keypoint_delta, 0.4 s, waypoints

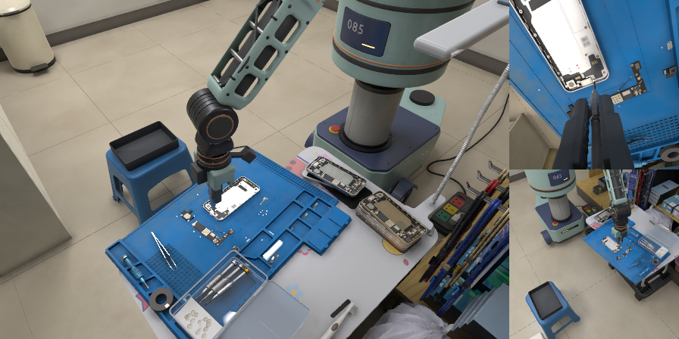R -95 602 493, -7 100 -3, 56 1 -83, 10. Camera 1083, -1 71 70, 100 1 0

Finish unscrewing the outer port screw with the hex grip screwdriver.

R493504507507499474511499510
